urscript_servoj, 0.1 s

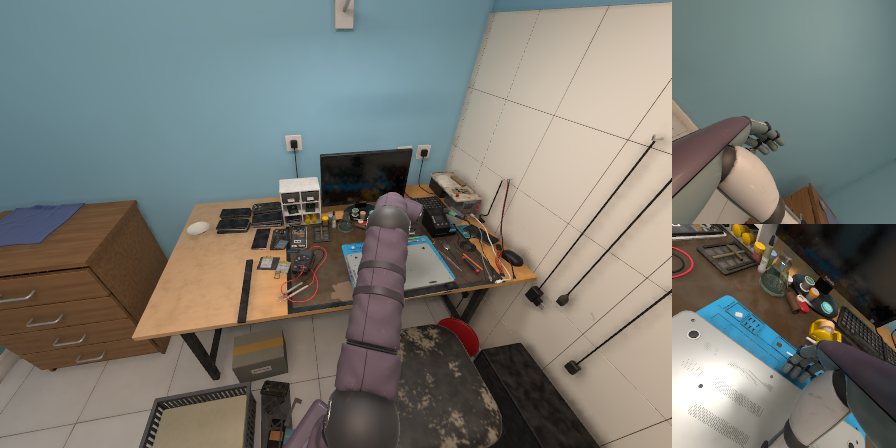R joints 62 45 -13 57 18 41 -37, 280 -844 46, -18 17 -97, 71 -66 -25, 105, tips 15 -18 140, 21 102 140, 4 102 140, -12 102 136, -27 105 121. L joints -45 50 -60 141 16 -78 112, 580 326 296, 95 -30 4, -30 -95 5, 114, tips 15 24 137, 21 -109 141, 4 -109 140, -13 -110 136, -28 -111 118. Torso joints 497. Camera 22 -73 804, 46 -64 -62, -82 -58 0
servoj([1.0740, 0.7772, -0.2263, 0.9969, 0.3121, 0.7164, -0.6495]) # right
rq_move(20) # right
set_thumb([0.015, -0.018, 0.140]) # right
set_index([0.021, 0.102, 0.140]) # right
set_middle([0.004, 0.102, 0.140]) # right
set_ring([-0.012, 0.102, 0.136]) # right
set_little([-0.027, 0.105, 0.121]) # right
servoj([-0.7791, 0.8687, -1.0388, 2.4671, 0.2859, -1.3626, 1.9580]) # left
rq_move(0) # left
set_thumb([0.015, 0.024, 0.137]) # left
set_index([0.021, -0.109, 0.141]) # left
set_middle([0.004, -0.109, 0.140]) # left
set_ring([-0.013, -0.110, 0.136]) # left
set_little([-0.028, -0.111, 0.118]) # left
set_torso([0.497])

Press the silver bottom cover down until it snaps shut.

servoj([1.0739, 0.7754, -0.2263, 1.0019, 0.3132, 0.7133, -0.6514]) # right
rq_move(22) # right
set_thumb([0.015, -0.017, 0.140]) # right
set_index([0.021, 0.101, 0.140]) # right
set_little([-0.027, 0.104, 0.121]) # right
servoj([-0.7762, 0.8697, -1.0376, 2.4666, 0.2850, -1.3645, 1.9587]) # left
